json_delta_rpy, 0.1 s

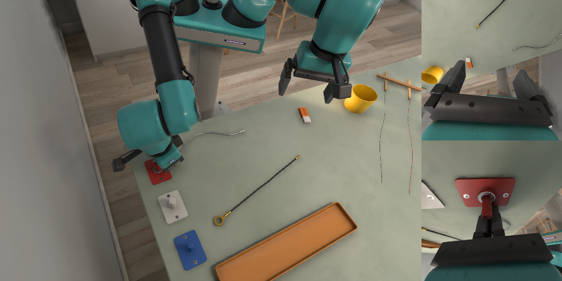R 762 0 20, -21 21 -96, -71 -70 0, 5. L 638 283 212, 0 0 -100, 0 -100 0, 94. Camera 1097 92 596, -58 0 -81, -14 99 10

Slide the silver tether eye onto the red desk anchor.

{"right": {"position": {"x": 0.0, "y": -0.1, "z": -0.5}, "grip": 0.18}}
